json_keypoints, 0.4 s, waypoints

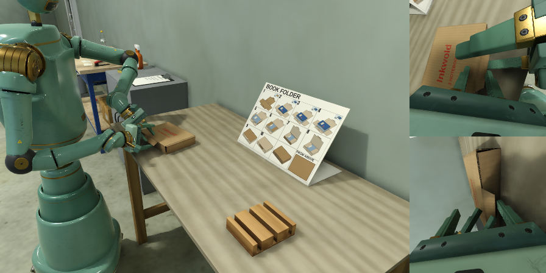R 434 -86 61, 74 62 -26, -19 -17 -97, 85. L 425 -58 49, 60 -27 -76, -77 -46 -45, 36. Base. Camera 482 -1236 592, 15 89 -43, 99 -17 -1
{"right": {"points": [344.7, -160.5, 91.8, 443.7, -77.1, 111.8, 423.8, -95.3, 10.4]}, "left": {"points": [353.4, -25.6, 139.4, 403.4, -70.5, 36.1, 446.6, -44.9, 61.1]}, "base": [0.0, 0.0, 0.000]}

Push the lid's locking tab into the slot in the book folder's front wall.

{"right": {"points": [350.5, -159.6, 92.0, 448.3, -75.1, 111.9, 429.3, -93.3, 11.3]}, "left": {"points": [342.5, -27.2, 122.5, 410.3, -66.9, 28.9, 442.6, -48.1, 55.6]}, "base": [-0.4, 0.3, 0.001]}
